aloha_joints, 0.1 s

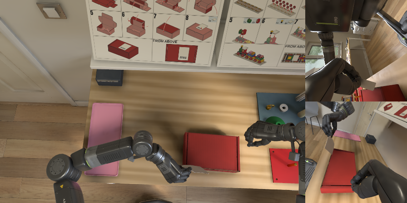R joints 86 39 -58 57 109 -97 -49, 564 -247 173, -26 9 -96, 26 97 2, 0, tips 14 39 123, 21 48 125, 4 49 125, -13 51 122, -28 53 110. L joints 75 38 -66 108 121 -64 -106, 401 -11 158, 27 -64 -72, 88 47 -9, 0, tips 15 -43 124, 22 -53 125, 4 -52 125, -13 -48 121, -28 -50 109. Torso joints 208. Base. Camera 309 81 1163, 32 8 -94, 23 -97 -1
[1.314, 0.668, -1.150, 1.881, 2.105, -1.121, -1.850, 0.00, 0.015, -0.043, 0.124, 0.022, -0.053, 0.125, 0.004, -0.052, 0.125, -0.013, -0.048, 0.121, -0.028, -0.050, 0.109, 1.507, 0.677, -1.015, 0.994, 1.907, -1.684, -0.858, 0.00, 0.014, 0.039, 0.123, 0.021, 0.048, 0.125, 0.004, 0.049, 0.125, -0.013, 0.051, 0.122, -0.028, 0.053, 0.110, 0.208, 0.000, 0.000, 0.000]

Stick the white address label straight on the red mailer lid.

[1.269, 0.690, -1.121, 1.911, 2.116, -0.989, -1.764, 0.00, 0.016, -0.051, 0.121, 0.021, -0.047, 0.123, 0.005, -0.049, 0.123, -0.013, -0.048, 0.121, -0.028, -0.051, 0.109, 1.507, 0.677, -1.015, 0.993, 1.907, -1.685, -0.858, 0.00, 0.014, 0.042, 0.122, 0.021, 0.050, 0.125, 0.004, 0.049, 0.125, -0.013, 0.051, 0.122, -0.028, 0.053, 0.110, 0.208, 0.000, 0.000, 0.000]
